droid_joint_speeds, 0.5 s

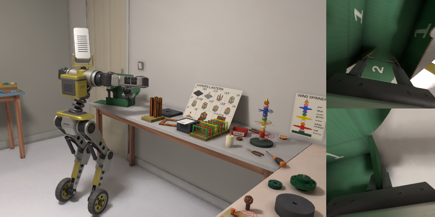R joints 83 38 -102 106 -130 65 -105, 510 -127 22, 50 4 -87, 9 -100 0, 10. L joints 82 23 -87 83 83 -89 -24, 488 82 56, 0 0 -100, -100 -10 0, 71. Torso joints 356. Base. Camera -1573 -1527 620, 86 44 -25, 46 -89 4

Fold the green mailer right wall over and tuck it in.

[0.00, 0.00, 0.00, 0.00, 0.00, 0.00, 0.00, 0.92, -0.01, -0.10, 0.01, -0.08, 0.00, 0.00, 0.02, 0.11, 0.000, 0.000, 0.000, 0.000]
